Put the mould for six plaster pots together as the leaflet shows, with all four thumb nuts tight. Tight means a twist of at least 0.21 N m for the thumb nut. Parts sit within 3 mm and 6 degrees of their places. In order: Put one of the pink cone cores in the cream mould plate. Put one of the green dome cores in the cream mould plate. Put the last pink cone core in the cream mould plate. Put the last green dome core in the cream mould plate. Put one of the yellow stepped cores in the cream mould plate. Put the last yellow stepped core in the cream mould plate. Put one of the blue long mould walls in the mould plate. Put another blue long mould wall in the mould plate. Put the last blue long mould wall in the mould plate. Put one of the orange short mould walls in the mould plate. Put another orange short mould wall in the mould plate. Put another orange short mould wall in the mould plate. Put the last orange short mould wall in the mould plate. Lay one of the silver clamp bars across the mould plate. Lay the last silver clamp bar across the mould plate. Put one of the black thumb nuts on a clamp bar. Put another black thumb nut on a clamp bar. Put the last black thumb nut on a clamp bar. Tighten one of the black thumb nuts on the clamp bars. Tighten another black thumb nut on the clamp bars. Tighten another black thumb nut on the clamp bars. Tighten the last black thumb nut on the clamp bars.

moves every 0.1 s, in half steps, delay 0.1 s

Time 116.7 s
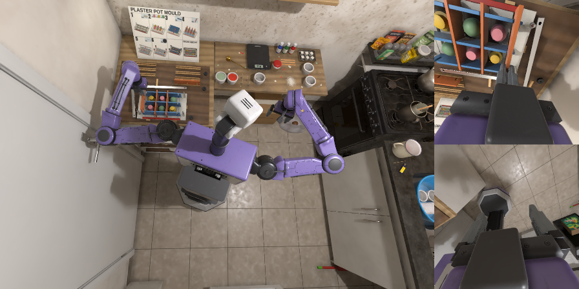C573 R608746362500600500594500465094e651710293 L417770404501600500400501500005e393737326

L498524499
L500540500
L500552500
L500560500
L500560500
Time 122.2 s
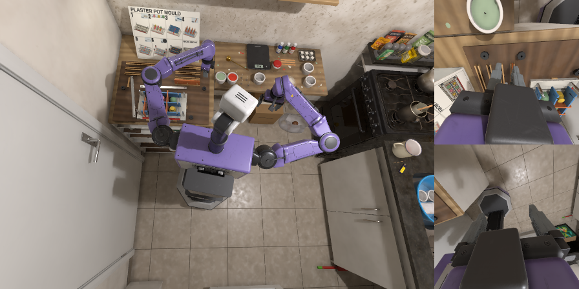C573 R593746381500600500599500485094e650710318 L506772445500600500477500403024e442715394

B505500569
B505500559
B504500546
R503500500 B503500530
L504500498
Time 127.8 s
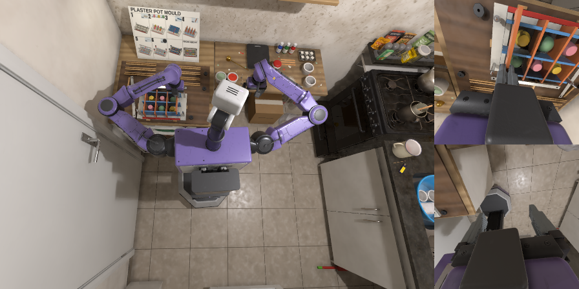C573 R573746398500600500600500506094e641710352 L467770403500600500400500501005e397724357

L500540500
L500554500
L500558500
L500560500
L500554500e500532497
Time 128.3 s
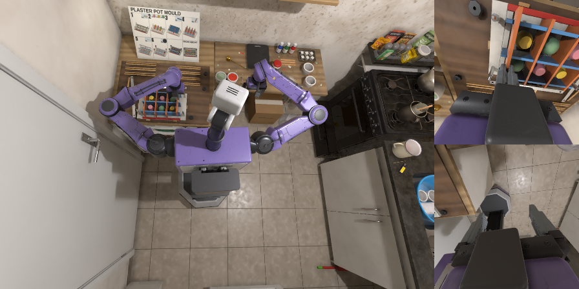C573 R573746398500600500600500506094e641710352 L467777403500600500400500501005e397727356

L501546498
L501532498
hold
hold
hold
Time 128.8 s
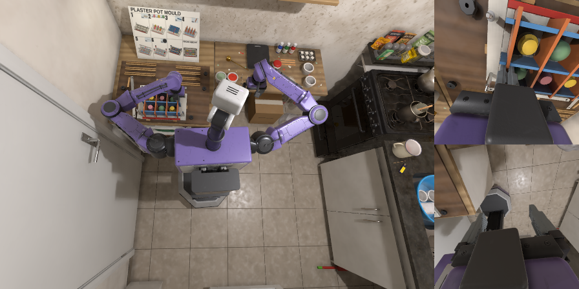C573 R573746398500600500600500506094e641709352 L467785403500600500400500501005e397731356

hold
L500504500500500500514
L500504500500500500510
hold
hold
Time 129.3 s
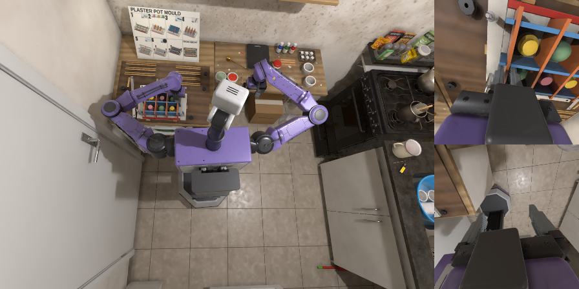C573 R573746398500600500600500506094e641709352 L467786403500600500400500501015e397732356

L500494500501498498500
L496476502501494498500
L490452507498486499500
L469436522498464499500
L448432536497438500517
L428448549497416500500e488472483
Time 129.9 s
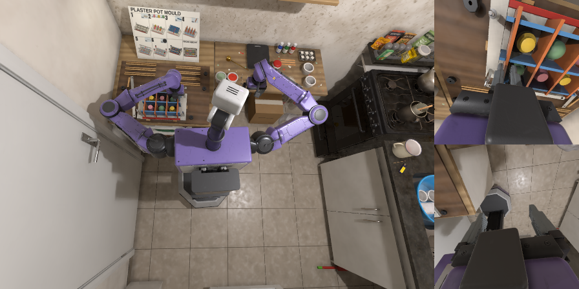C573 R573746398500600500600500506094e641709352 L465780404500600500400500495015e397729356

L419466557498404499500
L415484559498398499500
L414492561498396499500
L414496561498396499500
L414496561498396499500
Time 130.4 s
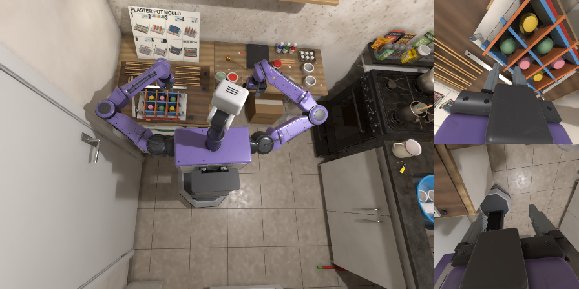C573 R573746398500600500600500506094e641710352 L451774414501600499420501441032e394724352

L414498561498398499500e498492496
L414504561498398499500e500500500
L417528557500400500500
L422554554500408500500
L441574541500430500500
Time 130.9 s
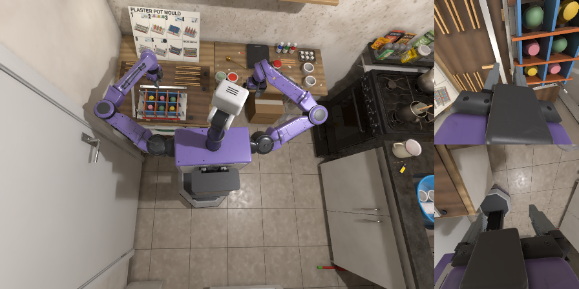C573 R573746398500600500600500506094e641710352 L435774425503600499474500404032e394723352

L462578527500456500500
L480562513
hold
L497516500503496500500
hold
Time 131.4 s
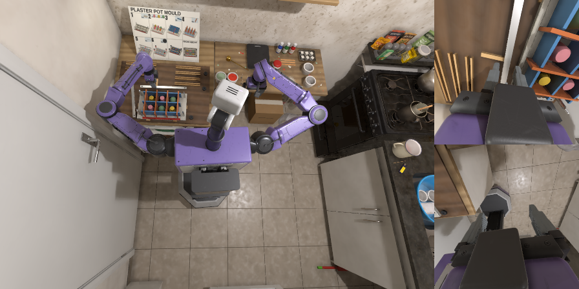C573 R573746398500600500600500506094e641710352 L428786431504600500505499400032e395726353

hold
hold
L503514500
L503528500500502500500
L503540500
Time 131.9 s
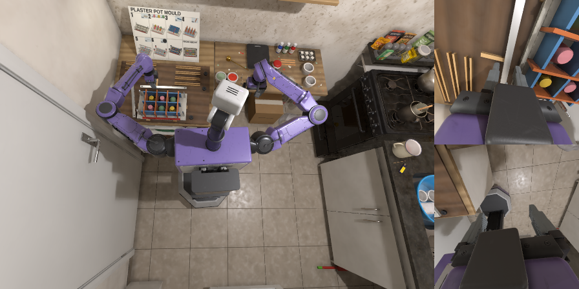C573 R573746398500600500600500506094e641710352 L428787431504600501506501400032e394726352

L501540498
L500530500
hold
L500508500
hold
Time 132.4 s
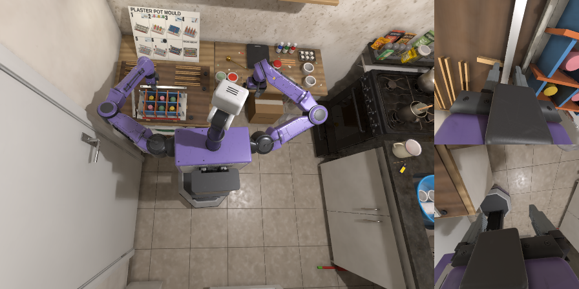C573 R573746398500600500600500506094e641710352 L428793430504600500505500400032e395728353

hold
L500500500500500500468
hold
hold
hold
